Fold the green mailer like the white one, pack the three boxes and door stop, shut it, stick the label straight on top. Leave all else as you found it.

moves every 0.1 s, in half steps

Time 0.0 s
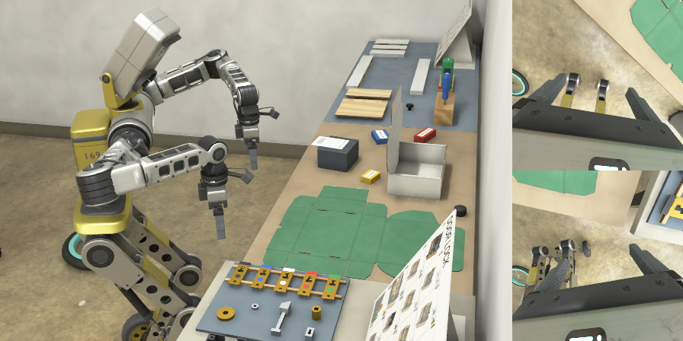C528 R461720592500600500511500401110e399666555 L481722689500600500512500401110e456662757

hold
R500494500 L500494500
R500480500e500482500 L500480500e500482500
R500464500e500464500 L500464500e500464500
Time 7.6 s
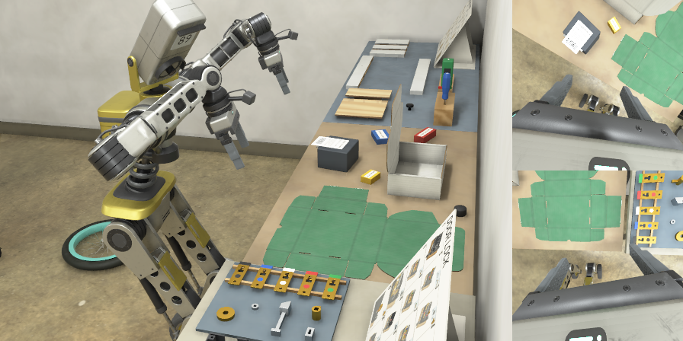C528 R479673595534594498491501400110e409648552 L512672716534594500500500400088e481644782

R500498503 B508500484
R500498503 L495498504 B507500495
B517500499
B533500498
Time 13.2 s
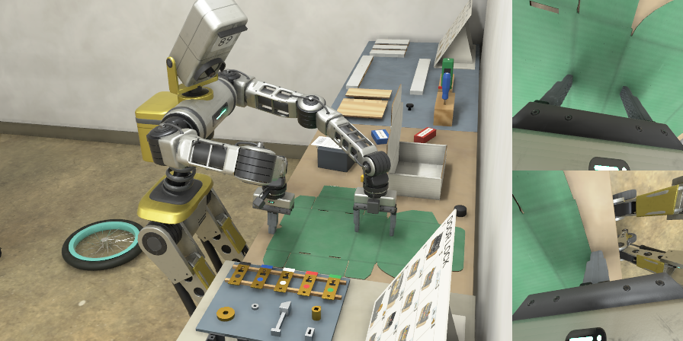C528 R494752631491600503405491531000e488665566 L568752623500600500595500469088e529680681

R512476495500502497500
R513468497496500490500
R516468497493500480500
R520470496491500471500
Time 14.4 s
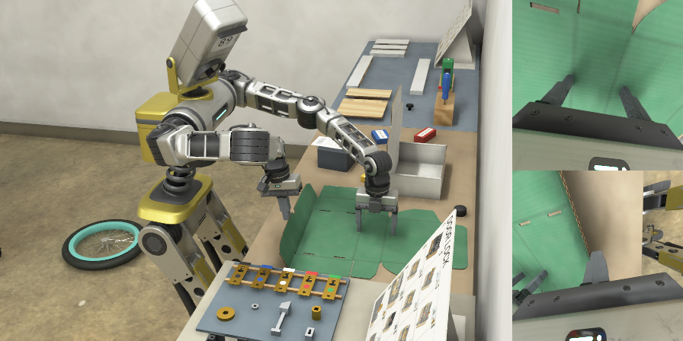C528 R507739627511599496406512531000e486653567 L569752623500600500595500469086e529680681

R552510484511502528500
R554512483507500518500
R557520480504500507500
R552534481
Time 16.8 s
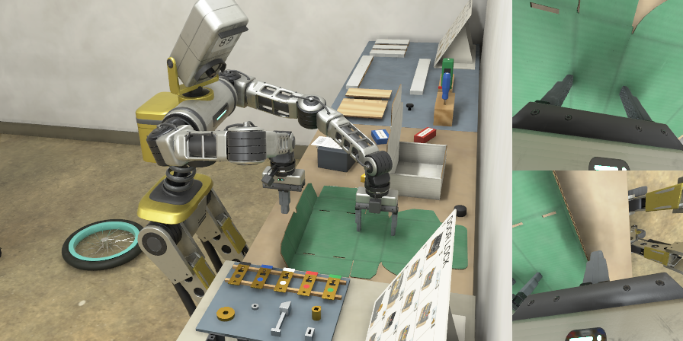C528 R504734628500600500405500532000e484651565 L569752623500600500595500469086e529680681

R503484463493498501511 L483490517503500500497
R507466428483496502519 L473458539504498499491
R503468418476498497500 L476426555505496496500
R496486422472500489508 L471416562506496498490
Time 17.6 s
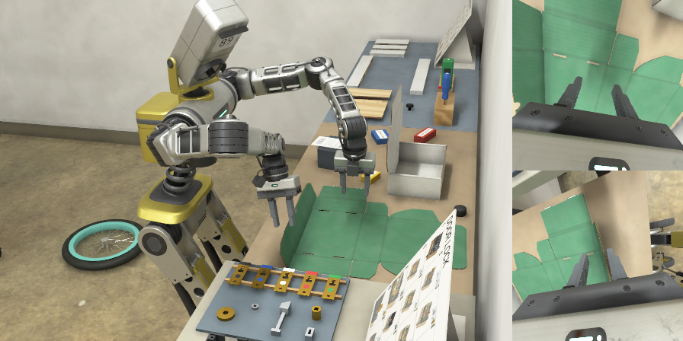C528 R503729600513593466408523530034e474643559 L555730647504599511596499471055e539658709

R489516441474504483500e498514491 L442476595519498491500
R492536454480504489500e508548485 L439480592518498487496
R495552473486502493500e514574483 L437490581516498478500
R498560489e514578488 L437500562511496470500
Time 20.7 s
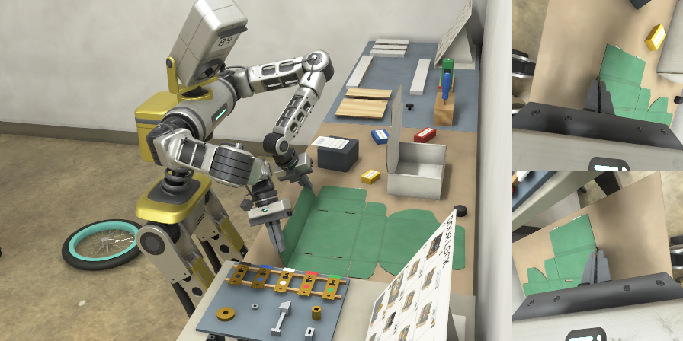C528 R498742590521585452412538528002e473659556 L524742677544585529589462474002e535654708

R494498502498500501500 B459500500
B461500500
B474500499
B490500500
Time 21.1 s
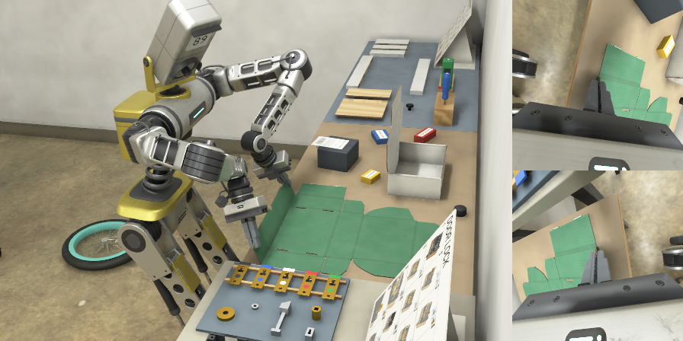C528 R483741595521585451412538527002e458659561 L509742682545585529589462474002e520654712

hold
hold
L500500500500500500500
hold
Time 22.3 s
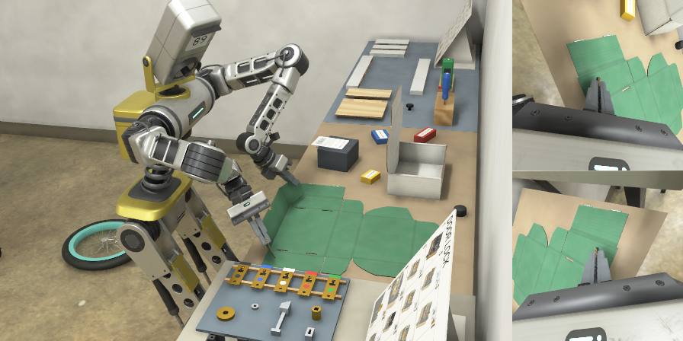C528 R492738596545576453412530464002e459658562 L516738676564575515554470421002e517647706

R526492515478444506500e488510489 L513492473522556494500
R524494519478444506500e487512488 L509492471522556494500
R523494520477444507500e484514487 L506494471522556494500
R521496524477444507500e481516484 L502496469522556494500
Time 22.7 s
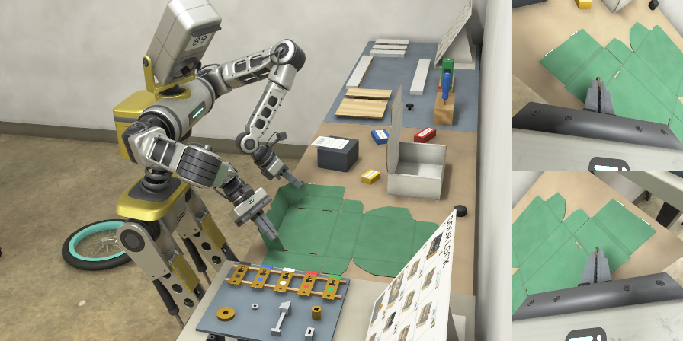C528 R496737599558571461431519430002e456660559 L518737671570571500519482404002e514642702

R518498527480444507500e473522481 L499496469522556494500
R515498527480444507500e465528478 L497498469522556494500
R511500528478446506500e465528475 L495498470520554493500
R508500525481452506500e473516484 L492500475517546496500
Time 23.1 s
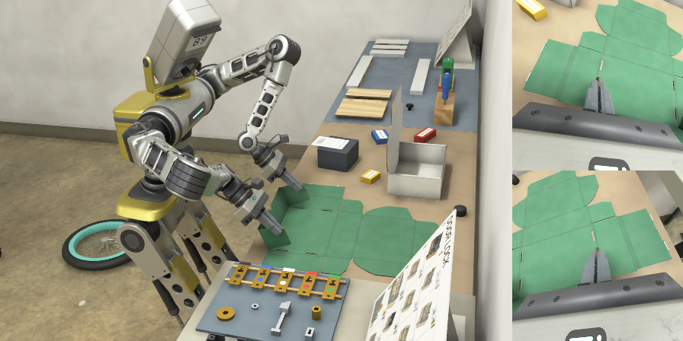C528 R500736605568569477465502406002e449666554 L518736664570569482477498403002e510637699

R506502522485460505500e485500492 L491502481515536495500e502496506
R503502521488466505500e471526485 L493502482513534497500e514508522
R503502521488468505500e444578475 L493502485511532498500e516512528
R500502516490472504500e435592480 L493502485510528496500e515512524
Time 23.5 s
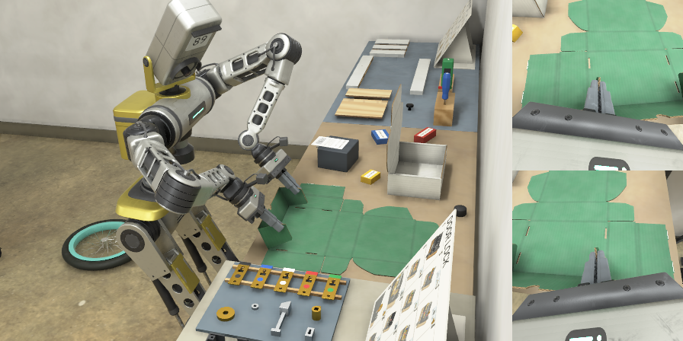C528 R501736610570570490495491401002e441674551 L516736660565570470450510414002e512638702

R499502511489474502500e451560489 L491502487510526496500e513512521
R498504513489474502500e475522495 L492502488510524496500e513512521
R499504517487466503500e488496495 L488504486513532497500e514514528
R494506524483454504500 L481506482517544496500e517516538
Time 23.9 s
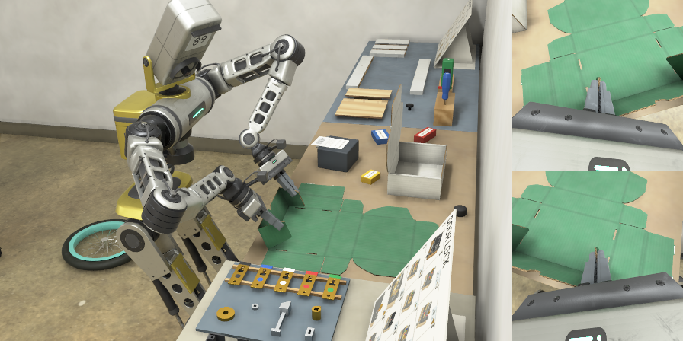C528 R501737614570572501520481404002e434681549 L514737657558571461431519431002e514640707

R491508526478446506500 L477508483520552496500e517518544
R487510527477444507500 L476508484522556494500e515518542
R484510524478444506500 L474510488523556493500e514516541
R483512523478444506500 L474510491522556494500e510514539
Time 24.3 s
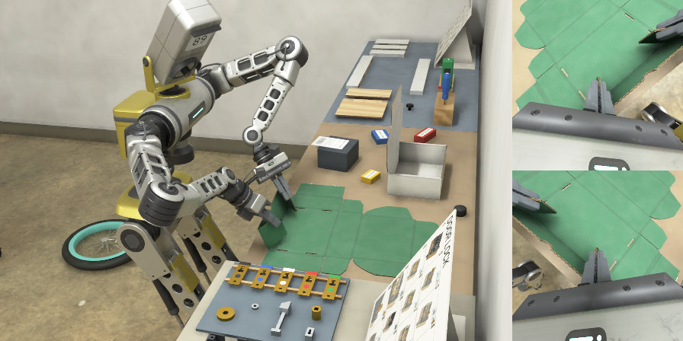C528 R498739620563576517557469424002e434675548 L508738653544576452411531468002e518644716

R485510516483458504500 L479508494517544496500e505508527
R492506507491480502500 L490504498509522498500e501502510
Le500500503
hold
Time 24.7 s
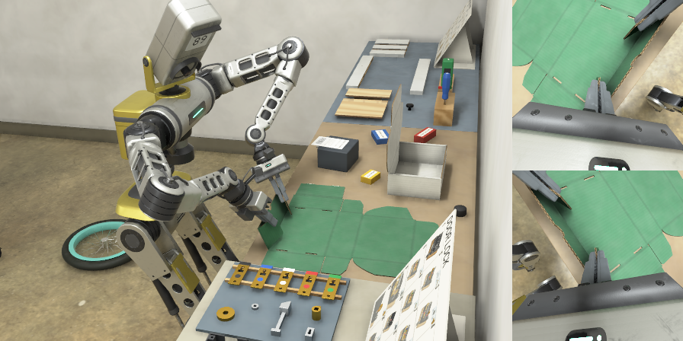C528 R496739622558578522571465439002e435673548 L505739652536579450407535488002e519646720

R500502500
R505500496506512500500 L506498500496490501500e507520515
R512496487513534497500 L517494504487466503500e520562541
R517492477519550494500 L526492509481450506500e518578542
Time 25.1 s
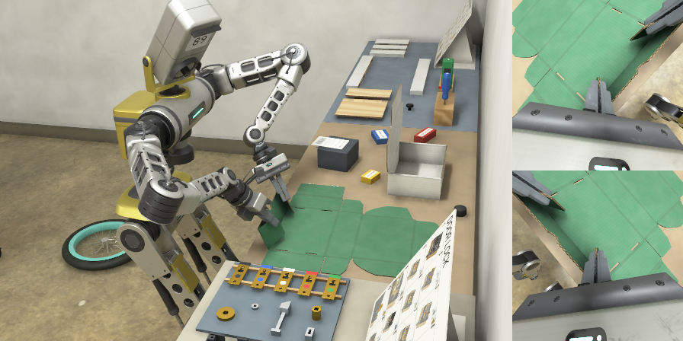C528 R498739620562576518560468426002e434674548 L508739653543576451410532470002e521652724

R517492474522556494500 L529490512478444508500e511562528
R516494470522558494500 L527492516477442507500
R512494468522558492500 L527492519478444506500
R508496472519552494500 L521494519481452506500
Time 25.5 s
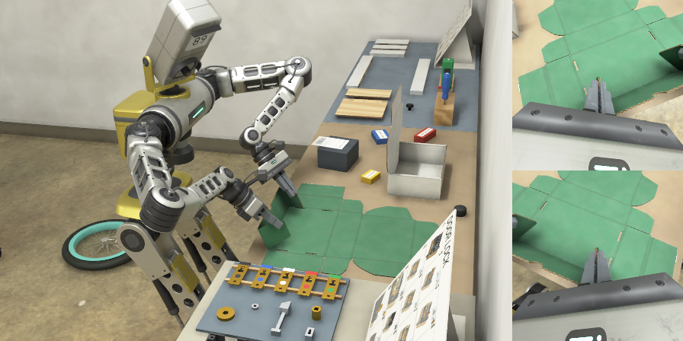C528 R500737615569572504527479406002e434680549 L513737656556572459427521435002e523664727

R504498478515538495500 L513498515485464505500
R503498485510528496500 L509498513490472504500
R502498487509526498500e532468504 L508498512491476502500
R501500489511526498510e561416513 L509498511491476502510
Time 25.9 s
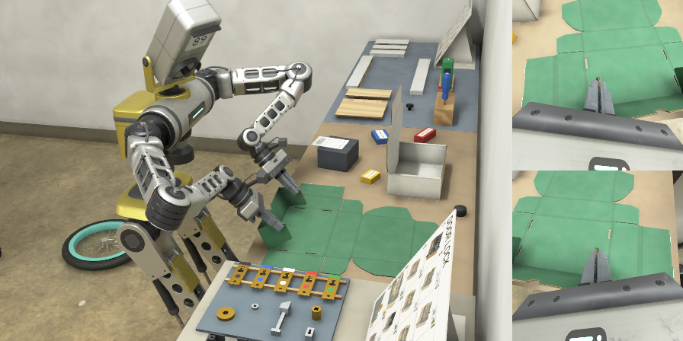C528 R501736611571570493503488401002e437680550 L515736659563570467444512418002e523668728

R500500484511530498506e569398522 L509498513490472504506
R499498477510532496500e547442523 L507500515487470503500
R497498479512534495514e519490510 L506500516487468503511
R496500483513532497500 L506498516490468504500
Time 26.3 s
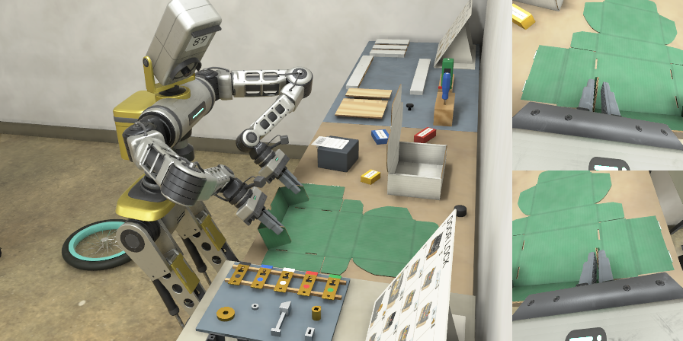C528 R501736607570569482476498403020e447667553 L517736663568569477467502406022e523673728

R494498487511528498515 L503496513490472504509
R488484489510520512500 L495484512495482515500
R479462497516510534500 L482464510504492536500
R488456495516496549493e456460485 L484454500512508548507
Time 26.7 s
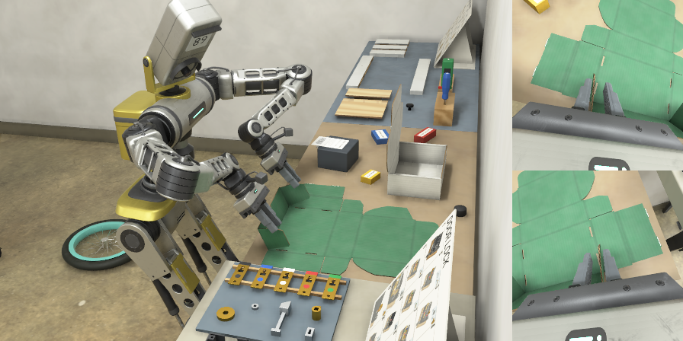C528 R498732605559578480464503407021e444663552 L516732665561578484478497402023e523671731

R513472481513478558500e464466489 L501464480516530547500
R540488463510466560493e494468502 L523478462517546541515
R556496454507460557500 L538492449516552537500
R562504449506462553495 L544506438512538529527
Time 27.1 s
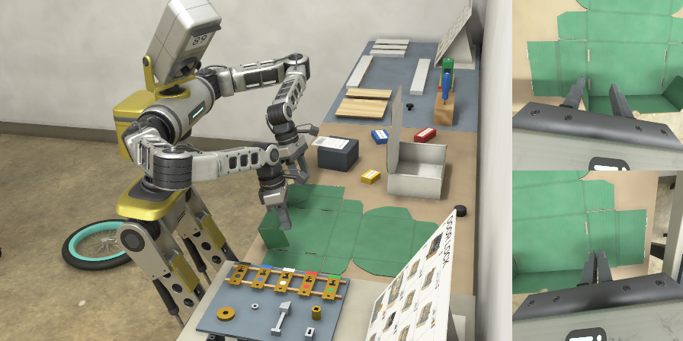C528 R507728596518598496489498401000e442657552 L521727656525595483449498414059e522664737

R565514441504476541500 L545524430509502516500
R567526434501496528500 L540546431507472505515
R568538428496516517500 L531564447504460499500
R566546430491528508500 L520576465502464496500
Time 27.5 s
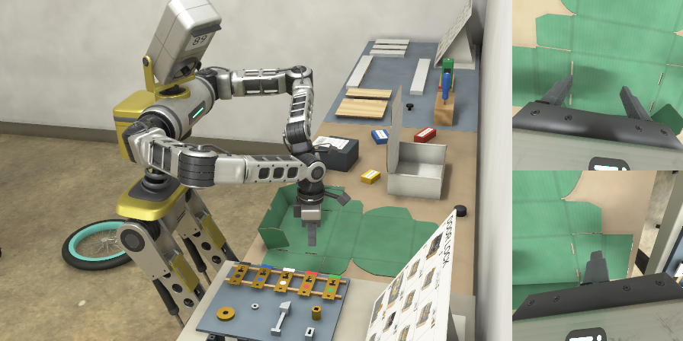C528 R522734582498600497488496401000e456660559 L529737643523597491466499406087e523669720

R560552435490532501500 L510580484502480496500
R546558447492528499500 L502572496500492497500
R525564468494516500500 L498550501
R508556488496506498500 L498532501
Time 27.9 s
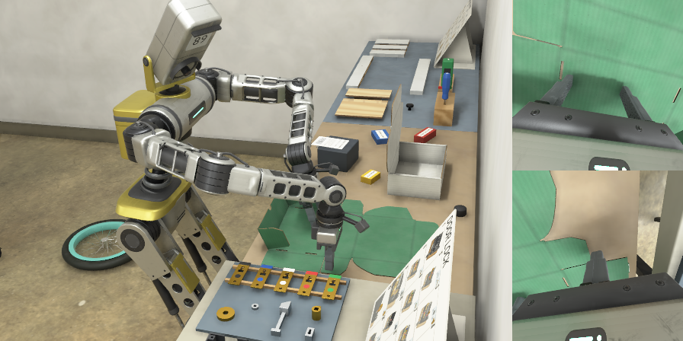C528 R530747573497600493472492404000e464668565 L530751642525597493472500404087e522677714

R502530496 L500526500
L500522500
R502502499
hold
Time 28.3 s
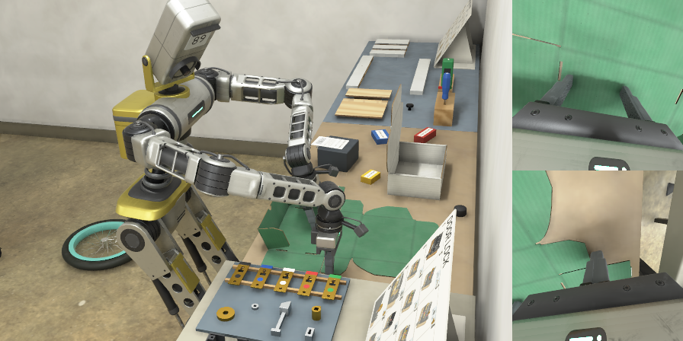C528 R530749573498600492472491405000e465670566 L530752641525596493472500404087e522678714

hold
hold
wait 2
R505502496
hold
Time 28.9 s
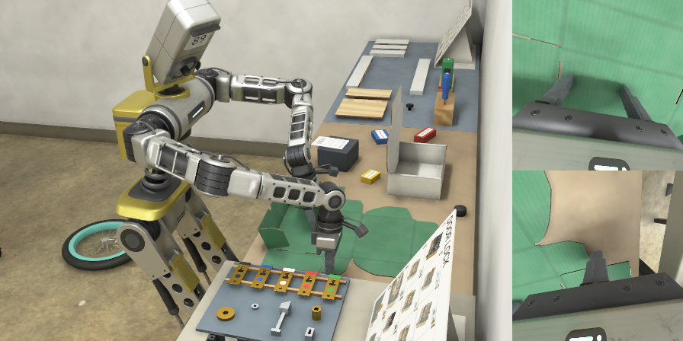C528 R530749573498600492472491405000e465670566 L530752641525596493472500404087e522678714

R504502499
hold
hold
R502504499
R501510502
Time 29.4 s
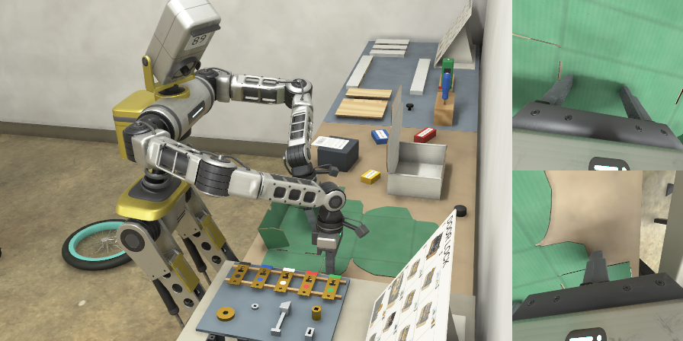C528 R530749573498600492472491405000e465671566 L530752641525597493472500404087e522678714

R503516503
R501520504
R501520504
R504514510
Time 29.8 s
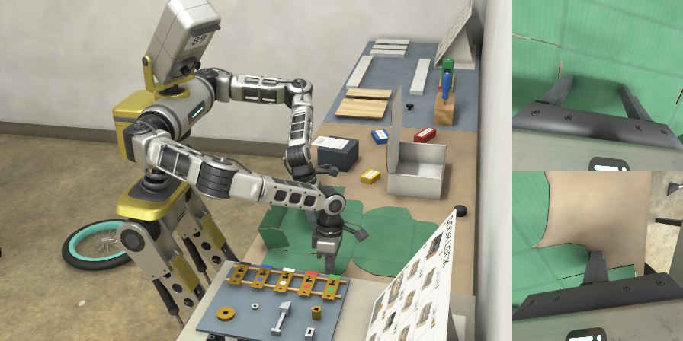C528 R530753574498600492472491405000e465672566 L530752641525597493472500404087e522678714

R507502515
R506492516e507488505
R505476509504500499500
R506466510513500497500
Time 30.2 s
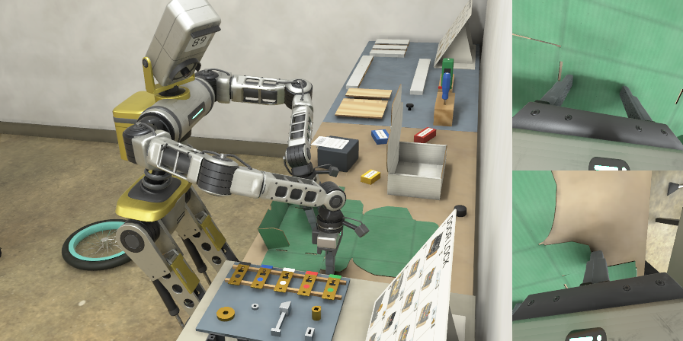C528 R531749575498600493471493404000e466670567 L530752641525597493472500404087e522678714

R506466513522500494500 L500522500
R507470515530500492500
R507474518536500490500
R508476522538500489500
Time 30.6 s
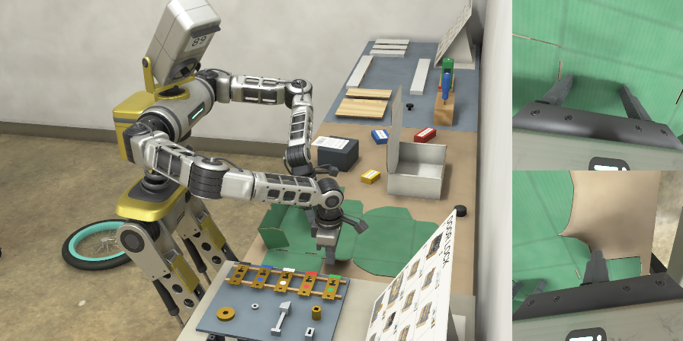C528 R531743578504599515471516405000e461670562 L530752641525596493472500404087e522678714

R511478528533500490500
R513486536
R515494545498498501500
R516502547480498507500
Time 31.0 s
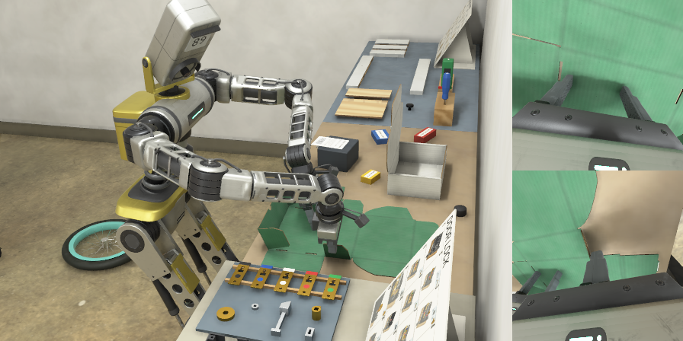C528 R534740586506597522473523407000e460671562 L530752641525596493472500404087e522678714

R516504539471500509500
R517506544472502508500
R516510549481500506500
R517522554498500501500
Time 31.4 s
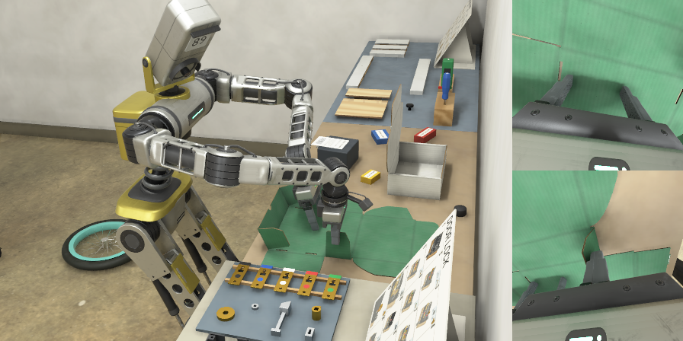C528 R537741597501600505472505404000e470668571 L530752641525596493472500404087e522678714

R518538551511500498500e518518521
R514552541513500497500
R512556529510500496500
R506538513
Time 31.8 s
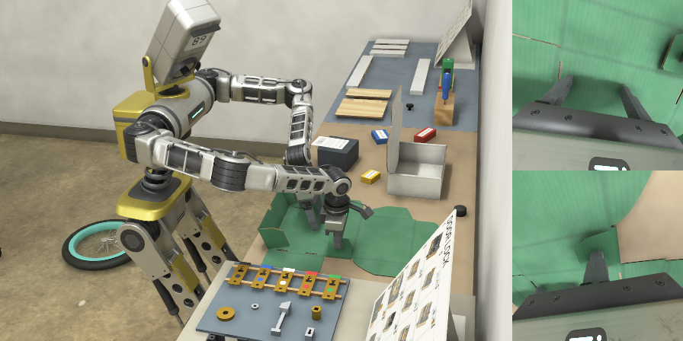C528 R539750604503599512472513405000e473673575 L530752641525596493472500404087e522678714

R503508500
R494472478494500502500
R489436454485500505500
R485420437483500504500
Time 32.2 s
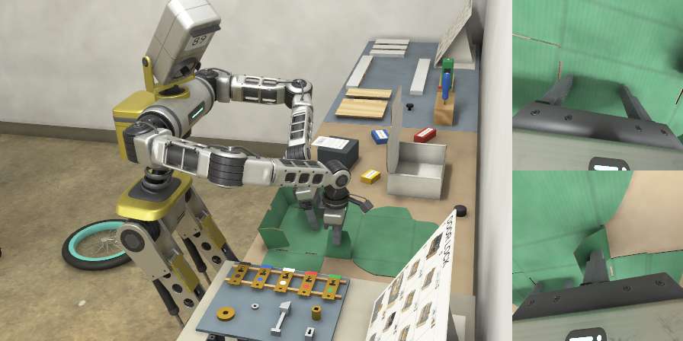C528 R538742598502600506471506404000e471669573 L530752641525596493472500404087e522678714

R483430435484500506500
R489460457
R497490484497500503500
hold
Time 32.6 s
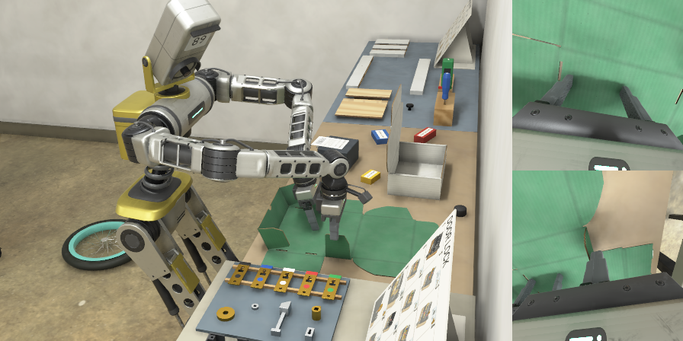C528 R535734591500600500471500404000e468663570 L530752641525596493472500404087e522678714

hold
R503502500
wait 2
R503504500
hold
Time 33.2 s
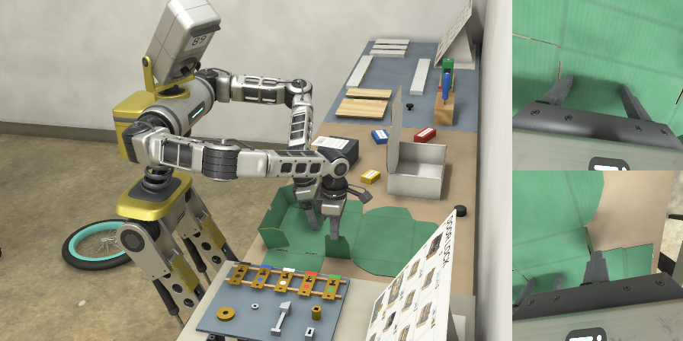C528 R535734591500600500471500404000e469663570 L530752641525596493472500404087e522678714

hold
hold
R487478519499500496514 L508480503501500504486
R473456542498500491540 L515438508502500509470
R467464560495500485529 L522406510501500510500
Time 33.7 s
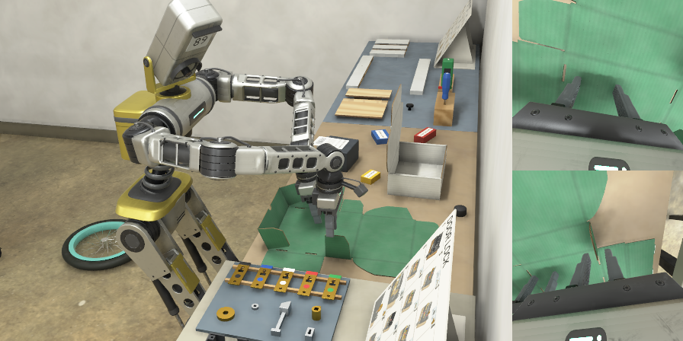C528 R534731594502600500471500404027e466660568 L531748642523597494472500404059e522674716

R467486568494500481528 L523408517502502511480
R471500570494500481500e490472498 L541436538505502515500
R471504570494500481519 L555464558506500516481
R474522565496500483500 L564484571505500515500
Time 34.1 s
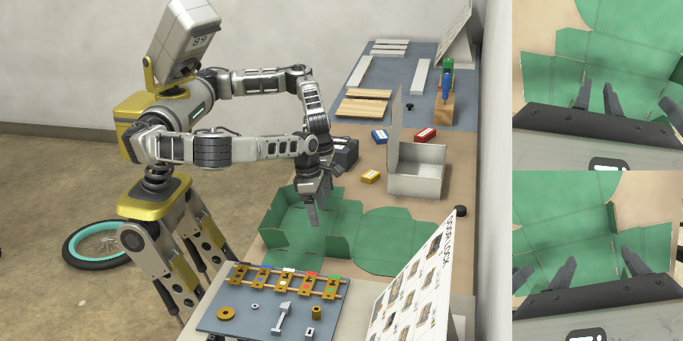C528 R526728611518598494471500404087e464654568 L540731650512599496471500404018e523668723

R478544551497500487500 L566498573505500515489
R488564529498500491500 L563514573506500513500
R496574511 L560528570508500509495
R498574501 L547546557510500505500
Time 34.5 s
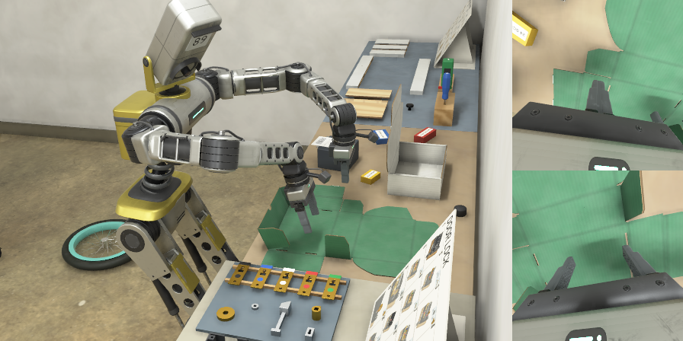C528 R523740618525597493471500404087e468659570 L554733666502600500471501404000e523670731

R499566498 L534562545510500502500
R500550497 L524572534510500499500
R500534500 L519570526510500496500
R500524500 L510544515
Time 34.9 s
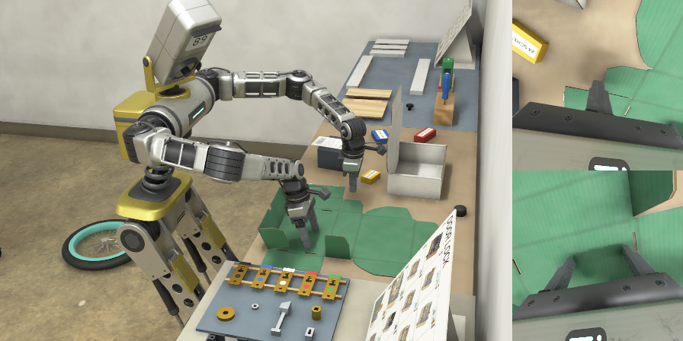C528 R523752618525597493471500404087e470665571 L560747674502600508471508405000e522676730

R500524500
R500526500
hold
hold
hold
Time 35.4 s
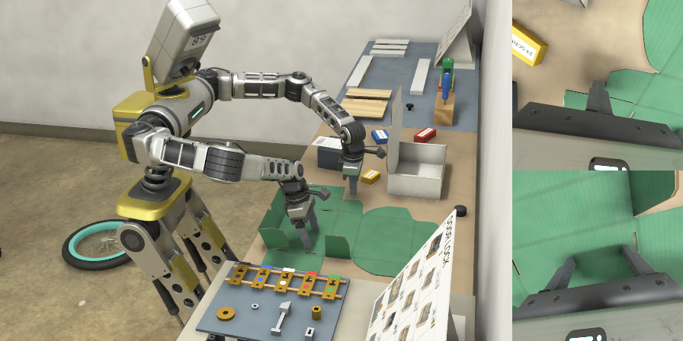C528 R523752618525596492471500404087e470665572 L560749675503600508471509405000e522677730

L504502499
L506504498
L506504498
hold
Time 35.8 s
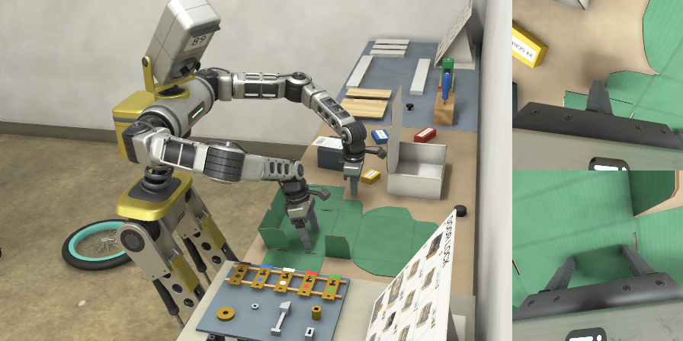C528 R523752618525596492471500404087e470665572 L561749675503600508471509405000e522677729

hold
L502510499
L500516497
L500520497
L500518497
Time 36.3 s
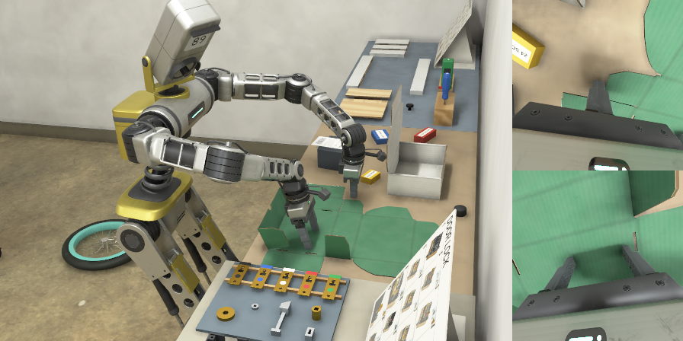C528 R523752618525596492471500404087e470665572 L560752674503600508471509405000e522678729

L498514491
L498504486
L498490486498500501500
L501476492496498501500
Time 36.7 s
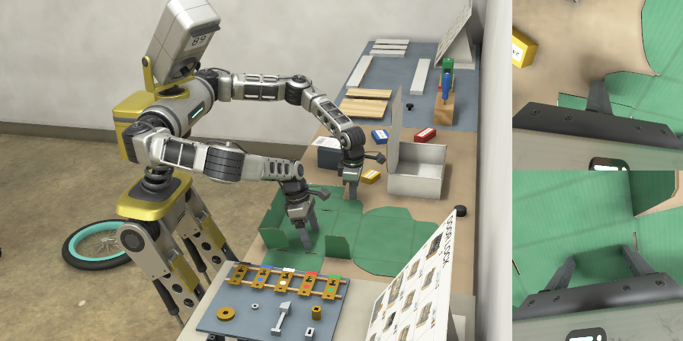C528 R523752618525596492471500404087e470665572 L560752673502600509471509405000e522679727

L501468489487500503500
L500466487480500507500
L498468483471500509500
L499472480465500509500
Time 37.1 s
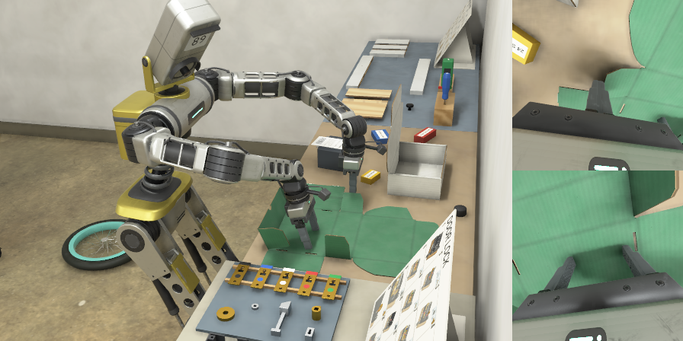C528 R523752618525596492471500404087e470665571 L559746672499600498472498404000e522677733

L496476477464500510500
L495478473467500510500
L493486464
L490494455502502499500
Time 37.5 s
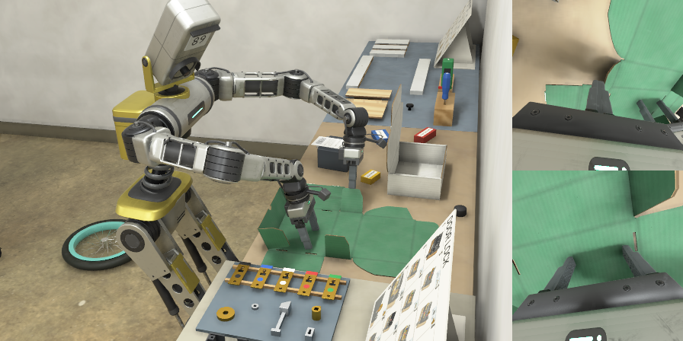C528 R523752618525596492471500404087e470666571 L557740666492596474473473408000e521678739

L491500453520500493500
L490504458532500491500
L489508454529500494500
L488512450517500496500
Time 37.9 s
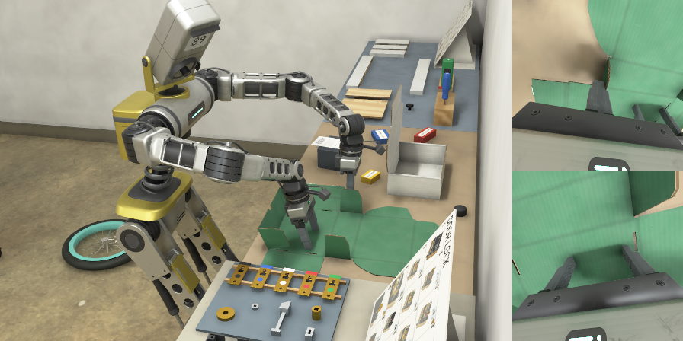C528 R523752618525596492471500404087e470665572 L555740656498600492471492405000e523676723

L487522445502500499500
L485536446490500504500
L489552457488500505500
L494558471490500504500
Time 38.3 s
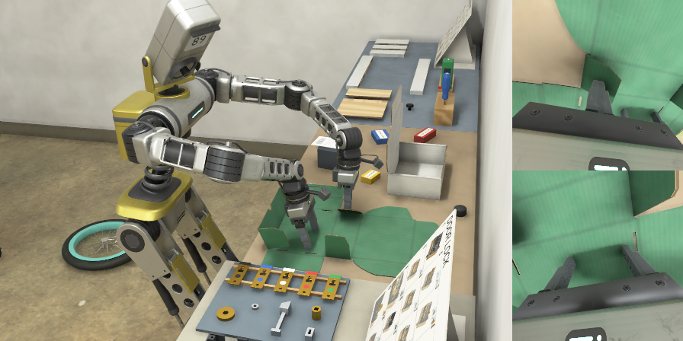C528 R523752618525596492471500404087e470665572 L551747645497599489472489405000e521680714

L498540486
L503508500
L510470521507500499500
L517436544515500495500e510450523
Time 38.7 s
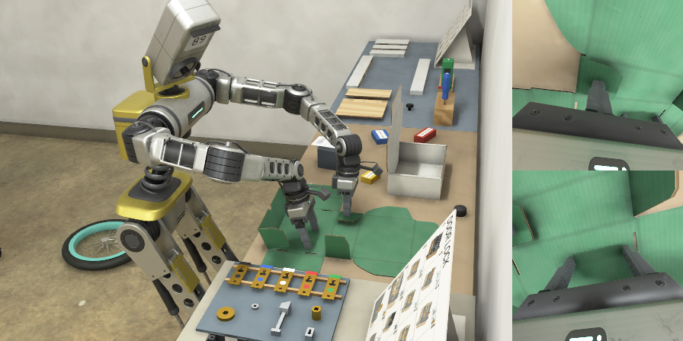C528 R523752618525596492471500404087e470665572 L551748645497599489472488405000e521681715

L521422561517500496500e509440535
L521432564516500497500
L516460539511500498500
L508488512
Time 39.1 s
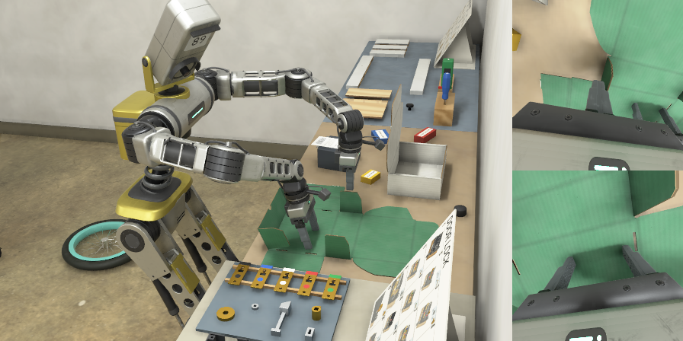C528 R523752618525596492471500404087e470665571 L555734657500600499471499404000e523671721

L503502500
hold
hold
R500494494506500519485 L509484492503500513515
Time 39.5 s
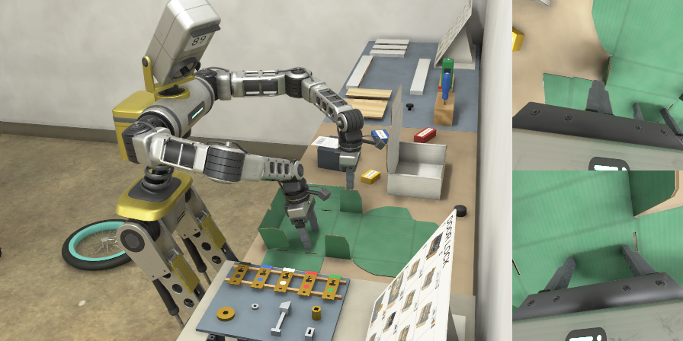C528 R523752618525596492471500404087e470665572 L555734657500600500471500404000e523671721

R502466487510500536472 L514468485507500526538
R505456472512500535500 L511476480508500528500
R499466459511500531500 L506496479508500525500
R500484442509500529491 L500518484507500520506
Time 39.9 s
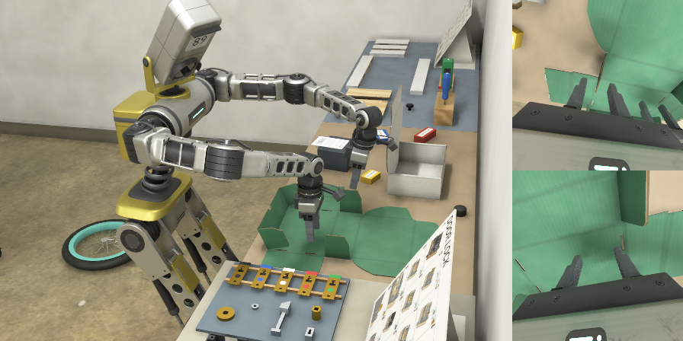C528 R523745612500600500471500404059e469664571 L557729654481598506471500404038e520671704

R501498428509500529500 L495538491505500515500
R499504435507500523500 L490552498502500509500
R498504464 L487556500
R501502492500498503500 L490546504
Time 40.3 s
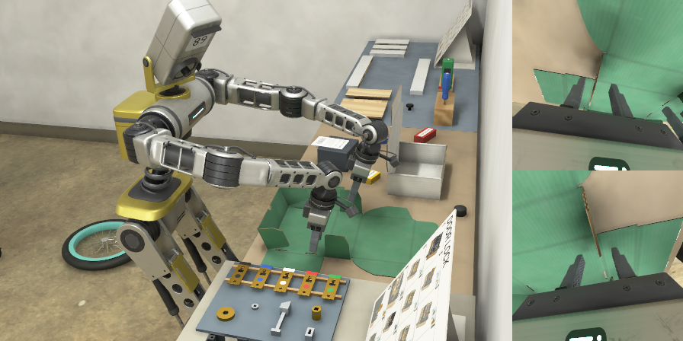C528 R523745600484599505471500404050e469667570 L555739652473596508471500404044e517677696

L495522504
R501500502500500500500
L500500500
hold
